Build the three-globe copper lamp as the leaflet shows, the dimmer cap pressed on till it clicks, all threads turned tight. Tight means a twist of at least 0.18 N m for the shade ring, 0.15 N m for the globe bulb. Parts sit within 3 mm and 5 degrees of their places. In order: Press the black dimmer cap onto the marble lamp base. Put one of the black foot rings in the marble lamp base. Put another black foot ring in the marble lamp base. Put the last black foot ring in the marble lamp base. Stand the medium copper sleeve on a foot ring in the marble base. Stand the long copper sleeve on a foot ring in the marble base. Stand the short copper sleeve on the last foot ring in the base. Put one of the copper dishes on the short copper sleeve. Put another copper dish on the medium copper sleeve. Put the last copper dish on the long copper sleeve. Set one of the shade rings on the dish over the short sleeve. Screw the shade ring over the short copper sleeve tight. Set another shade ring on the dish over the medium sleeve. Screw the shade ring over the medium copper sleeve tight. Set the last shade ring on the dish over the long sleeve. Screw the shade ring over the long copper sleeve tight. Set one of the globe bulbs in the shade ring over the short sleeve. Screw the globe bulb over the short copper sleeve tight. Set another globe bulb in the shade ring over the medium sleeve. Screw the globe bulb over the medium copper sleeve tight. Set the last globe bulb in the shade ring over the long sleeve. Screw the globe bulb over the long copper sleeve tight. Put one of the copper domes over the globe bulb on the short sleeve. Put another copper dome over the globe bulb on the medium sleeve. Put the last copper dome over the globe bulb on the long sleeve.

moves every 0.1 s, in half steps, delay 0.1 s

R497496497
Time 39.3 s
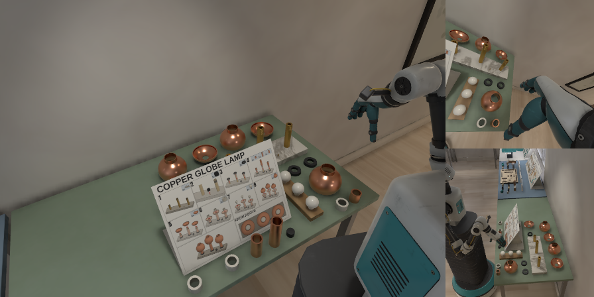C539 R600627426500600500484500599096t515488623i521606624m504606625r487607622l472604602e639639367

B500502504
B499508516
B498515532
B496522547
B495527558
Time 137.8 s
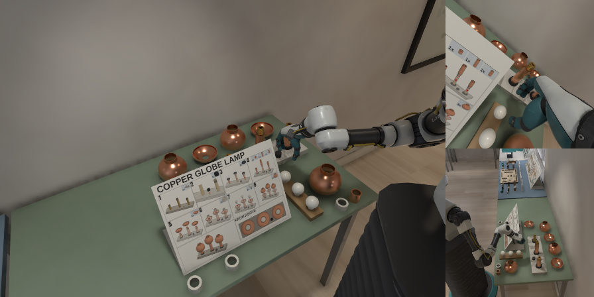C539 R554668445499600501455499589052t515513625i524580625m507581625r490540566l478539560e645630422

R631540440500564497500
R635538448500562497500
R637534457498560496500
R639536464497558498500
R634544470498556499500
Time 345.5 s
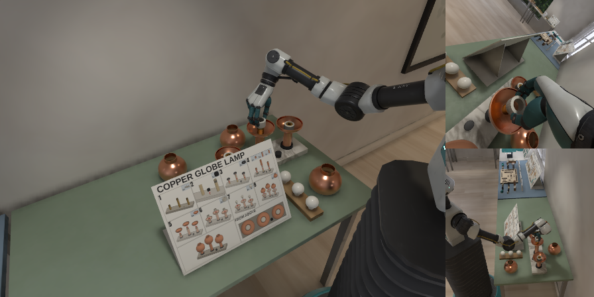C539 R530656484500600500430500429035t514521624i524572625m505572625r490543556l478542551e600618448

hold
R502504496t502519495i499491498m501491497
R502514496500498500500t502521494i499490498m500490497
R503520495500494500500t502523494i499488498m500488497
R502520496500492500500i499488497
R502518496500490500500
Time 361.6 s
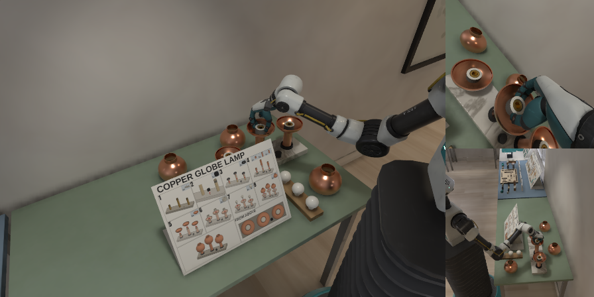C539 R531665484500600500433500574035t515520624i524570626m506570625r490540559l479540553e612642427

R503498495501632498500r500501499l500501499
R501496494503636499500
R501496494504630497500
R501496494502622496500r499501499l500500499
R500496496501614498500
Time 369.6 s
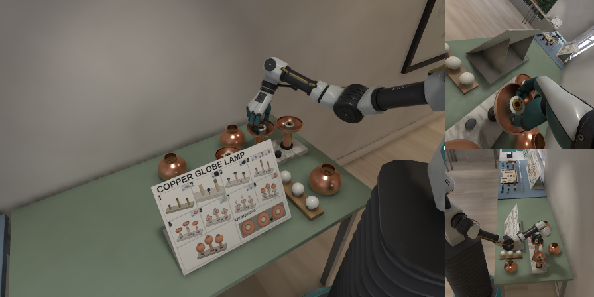C539 R531665484500600500435500424039t516519624i523573625m506572625r490541566l478540560e599619446

R504498497500522500500i500496500m500501500
R505498498500550500500t500506500i500499500m500499500
R504498500501576498500t501515498i500497499m500495498r500500498l501500498
R503498499502594501500t502522496i499491498m499489497r500500497
R501498498502604501500t502521495i498489497m499488496l501500497
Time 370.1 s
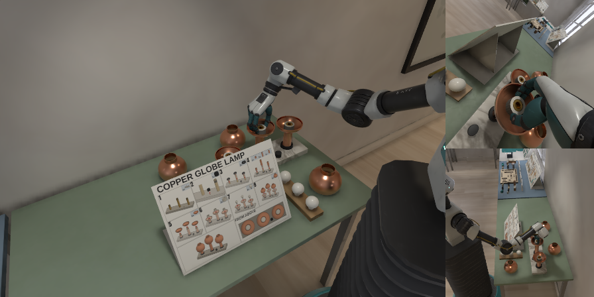C539 R531665484501600500413501450036t515521624i524572625m507572625r490541565l479540559e606624446

R500498496502606501500t502522495i498486497m499486496r500500497
R500498496500606500500r500500497l501500498
R499498497502612501500l500500498
R501498498502618501500r500500497l500500498
R502498496502620501500
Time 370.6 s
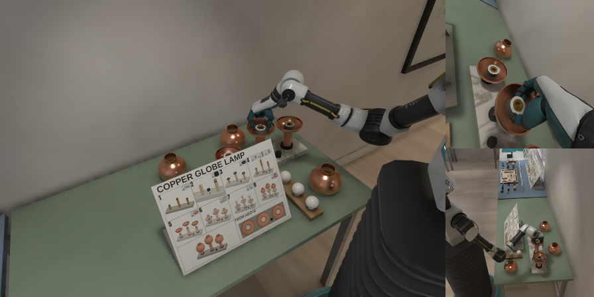C539 R531665484501600500408501538035t515521624i524571625m505570625r490540561l479540555e619637437

R502498496503622499500t501522494i498488497r500501497l500501498
R502498496501626498500
R502498496501628498500
R502498496501616498500r500501498l500501498
R503496495502592496500
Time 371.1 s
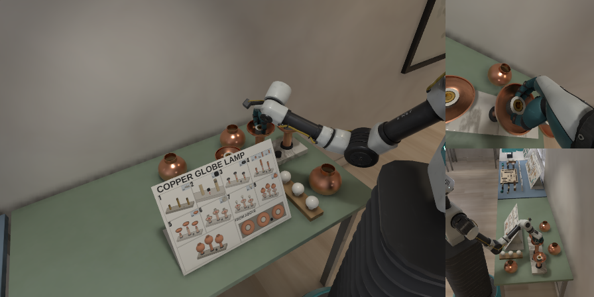C539 R531665484499600500486500599035t513521624i524571625m506571626r490541558l478541553e601642419

R505496496502574496500t506522494m500487495
R505496496501568498500t509522495m500486495r499501499
R506496494501568498500
R503496495501566498500t512523495
R503496495498568499500
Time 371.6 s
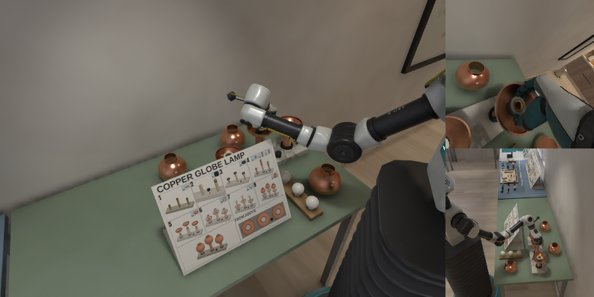C539 R531665484500600501545499589034t507521624i524569625m507571626r490542556l478542551e586634416

R503496495498568499500t516523495r500501500
R504496493498568499500t519523495m498485495
R502496492501568498500
R505496491499554497500
R502496492500530500500t519523494
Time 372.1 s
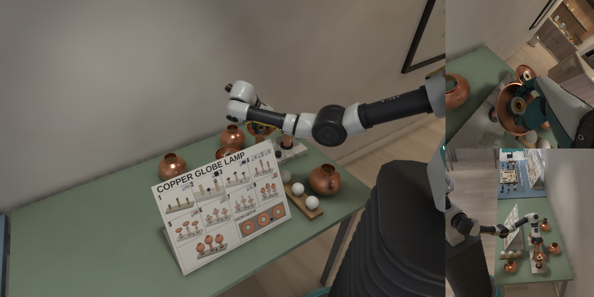C539 R531665484501600501584499554033t508521624i525569625m507571626r490543556l478542551e574621420

R500496496
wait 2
Rt513516497i498492498m499490497
Rt504505500i499497500m500497500
Rt500498500i500501500m500501500
Rt500496500i500503500m500503500
Rt502495500i500505500m500505499
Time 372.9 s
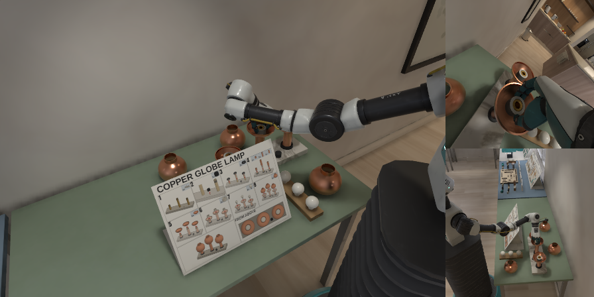C539 R531665484501600501588499548035t506521624i525571625m507572626r490543556l478542551e572617421

Rt505494500i499507500m500506499r500499502l500499501
R502494496500502500500t506497501i499505500r500498506l501498505
Rt505499501m499502500r500499504l501499504
Rm499500500r500499506l500499503
Rt502501500r500499505l501498503
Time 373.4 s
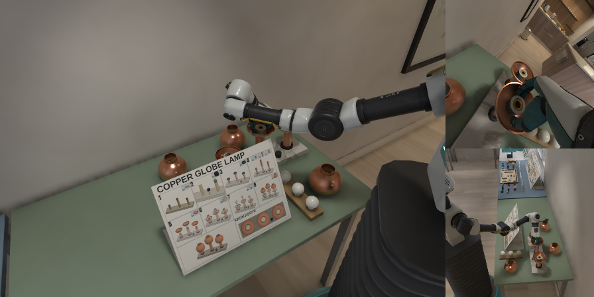C539 R531665484501600500589499546048t513515624i524578625m507579625r490541560l478540555e571616421

R502494496500494500500m500499500r500498503
R501486498500476500500r500500502l501499502
R502478496500452500500
R502474496500426500500r500500501l500501501
R502470496500408500500
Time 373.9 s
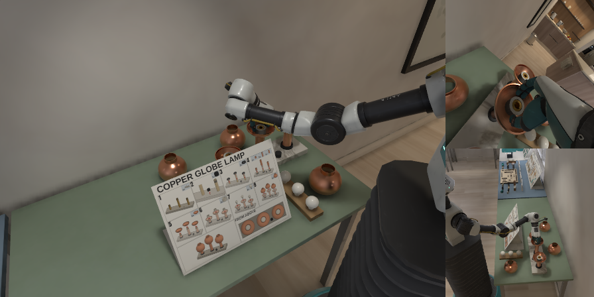C539 R531663484501600500581499559047t514516624i524578625m506578625r490540565l479538558e574621420

R502470496500412500500l500501501
R502472496500428500500t500496500i500503500m500504500
R502476496500454500500t500494500i500505500m500506500
R503480495500478500500m500505500
R508482481500482500500
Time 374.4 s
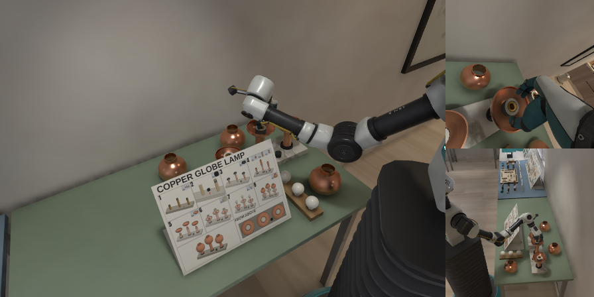C539 R531657484501600500530500595053t514513624i524581625m506581625r490540566l479539559e587634417

R515482463500472500500
R526480439500454500500
R538480421500438500500
R547490407500426500500
R552502403500420500500
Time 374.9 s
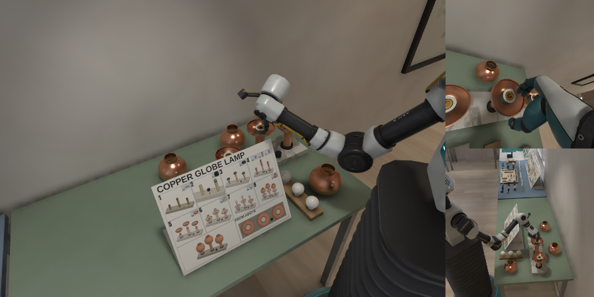C539 R535653474501600500499500600058t514510624i524583625m506583625r490540566l479539559e596642411

R551524409500416500500
R550546420498418499500
R544568435498416499500
R535578451497418501500
R525586466497418501500
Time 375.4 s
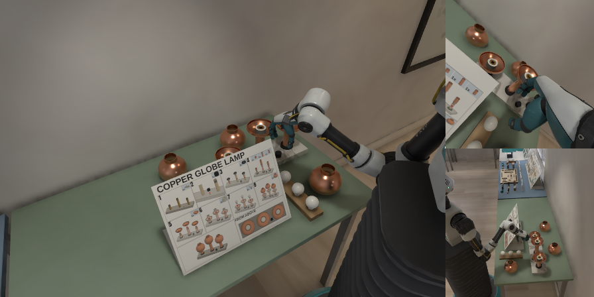C539 R547661453501600501435500576058t514510624i524583625m506583625r490540566l479539559e624653402

R519588476497420501500
R513586484497428501500
R507578490497442501500
R502562496499464502500
R501546498500482500500
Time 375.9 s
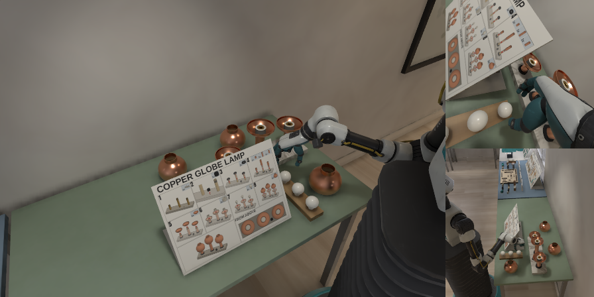C539 R552682448501600501403501523058t514510624i524583625m506583625r490540566l479539559e648649413

R498524499
R498510499
hold
hold
hold
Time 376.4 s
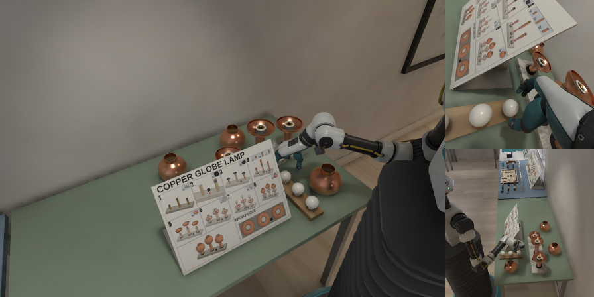C539 R553688448501600501401500516058t514510624i524583625m506583625r490540566l479539559e649649413

hold
hold
R496498498
R496498500
hold
R498498499
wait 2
R498506499499500502500
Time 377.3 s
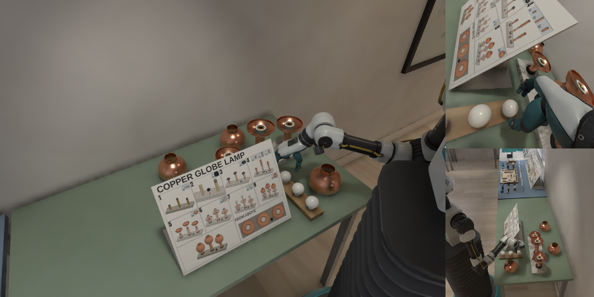C539 R552689448501600500401501516058t514510624i524583625m506583625r490540566l479539559e648649413

R498518499
R500532500
R498538499
R498534499
R499526497t501506500i500495500m500495500
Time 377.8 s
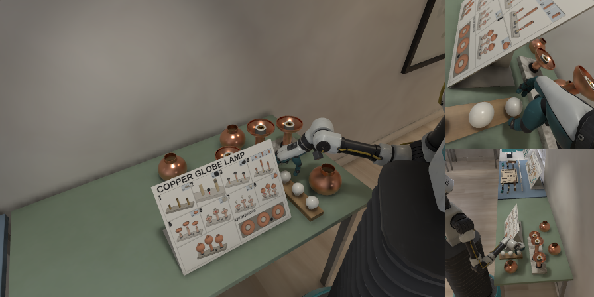C539 R552695448500600500401500516058t514510624i524583625m506583625r490540566l479539559e648649412

R499514497
R499506497t500506500i500495500m500495500
R498500499t500504500i500495500m500495500
Rt500504500i500495500m500495500
Rt500504500i500495500m500495500
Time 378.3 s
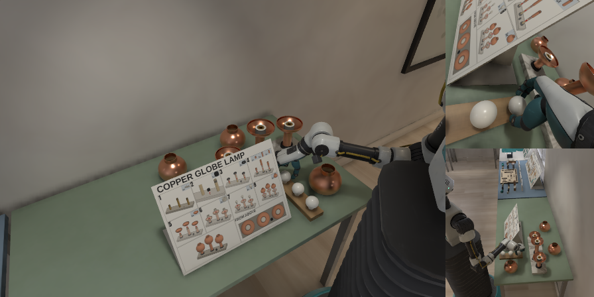C539 R552698448500600500401500516044t515517624i524576625m506576625r490540566l479539559e647650410

Rt500504500i500495500m500495500
Rt500499500i500498500m500501500
Rt500505499m500498499
Rt501511498i499497499m500496498r500500497l500501498
Rt501513498i499495499m500494499l501500497
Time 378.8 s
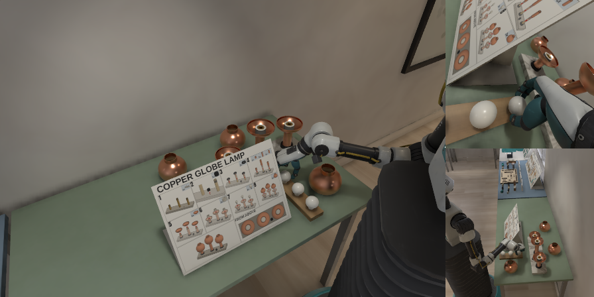C539 R552698448500600500401500516040t515518624i524573625m506574625r490540566l479539559e647650410

Rr500500497l501501497
R500492500t501512498i499493499m500493499r500500497l501501498
R500480500t501512498r500500497l500500498
R498462499500498500500t501513498m500493498r500500497l500500498
R496444500500494500500r500500497l500500498
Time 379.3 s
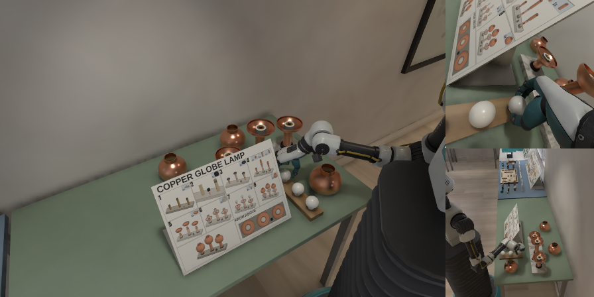C539 R552696448500600500401500516038t515520624i524572625m506573625r490540561l479540555e648650411

R491422509500486500500r500501497l500501498
R486400522500474500500t501514498l500501498
R484382534500462500500t501514497r500501498l500501498
R484372543498454499500
R489366551498452499500
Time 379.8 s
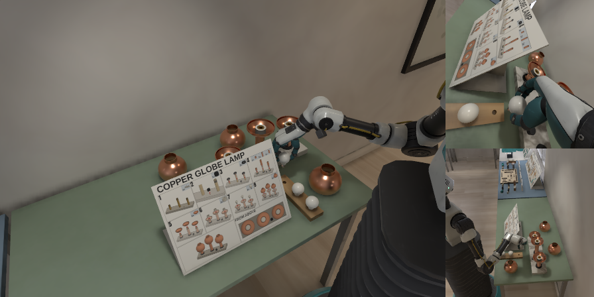C539 R550674453499600500400499496037t515520624i524572625m506573625r490541557l478541552e648643427

R492366557498452499500i499493499r500502499
R498380558500456500500
R503396558500462500500
R506420548499472502500
R506446535497482501500
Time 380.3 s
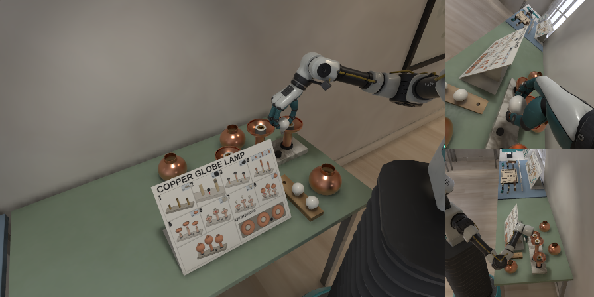C539 R549646467500600501408500460037t515520624i524572625m506573625r490543556l478541551e646615456

R506470519
R502486508
hold
hold
B501501500
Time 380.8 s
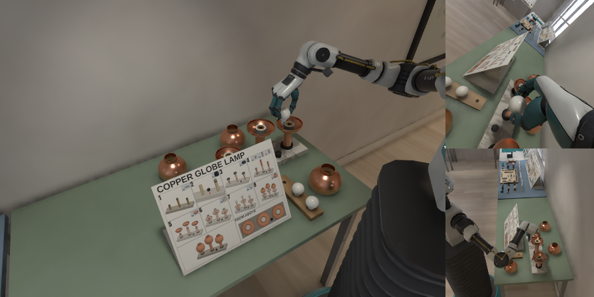C539 R550641471500600499411499455037t515520624i524572625m506573625r490543556l478541551e645609460

B505505500
B512514500
B521525499
B529535499
B535541500
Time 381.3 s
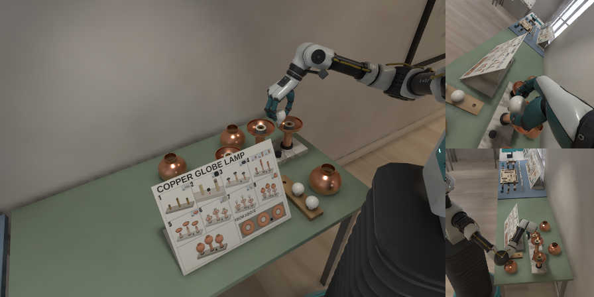C539 R543641467499600499410499456037t515520624i524572625m506573625r490543556l478541551e638609457

R491498495501498498500 B540547500
B541548499
B541548499
B539545499
B534540500
